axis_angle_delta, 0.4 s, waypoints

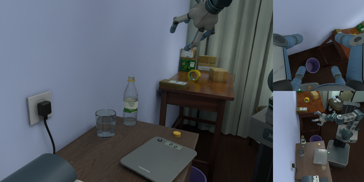R 214 -372 399, -33 -77 -55, -84 50 -19, 108, tips 0 -62 157, 65 0 158, 0 65 158, -65 0 158. Camera 962 142 404, -66 -70 -28, -74 67 4

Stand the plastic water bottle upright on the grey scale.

position: 4.5 -2.9 -3.2; rotation: 0.73 -0.57 0.38 11.3; gripper: 7.3; thumb: 0.0 1.9 0.0; index: -1.9 0.0 0.0; middle: 0.0 -1.9 0.0; ring: 1.9 0.0 0.0
